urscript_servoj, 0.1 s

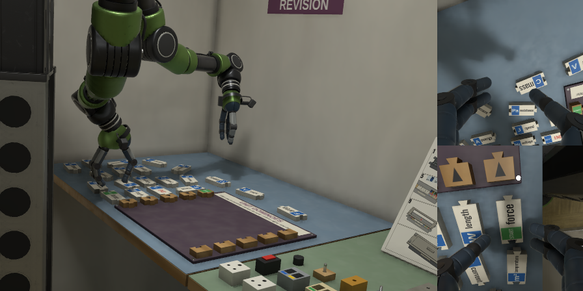R joints -98 10 64 -42 -69 -89, 88 219 50, 0 0 -100, -93 -37 0, 52, tips 0 -35 145, 12 34 147, -12 34 147. L joints 38 16 71 33 -110 57, 458 441 135, 0 0 -100, 0 -100 0, 52, tips 0 35 146, 12 -34 147, -12 -34 147. Torso joints 837. Base. Camera 37 -1212 449, 23 95 -20, 97 -21 7
servoj([-1.7123, 0.1673, 1.1143, -0.7323, -1.2019, -1.5574]) # right
rq_move(150) # right
set_thumb([0.000, -0.035, 0.145]) # right
set_index([0.012, 0.034, 0.147]) # right
set_middle([-0.012, 0.034, 0.147]) # right
servoj([0.6549, 0.2706, 1.2334, 0.5718, -1.9165, 1.0000]) # left
rq_move(151) # left
set_thumb([0.000, 0.035, 0.146]) # left
set_index([0.012, -0.034, 0.147]) # left
set_middle([-0.012, -0.034, 0.147]) # left
set_torso([0.837])
set_base([0.000, 0.000, 0.0000])

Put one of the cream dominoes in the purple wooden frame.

servoj([-1.7147, 0.1863, 1.0527, -0.7439, -1.1718, -1.5244]) # right
rq_move(157) # right
set_thumb([0.000, -0.032, 0.145]) # right
set_index([0.012, 0.031, 0.147]) # right
set_middle([-0.012, 0.031, 0.147]) # right
set_thumb([0.000, 0.035, 0.145]) # left
set_base([0.000, 0.000, -0.0001])
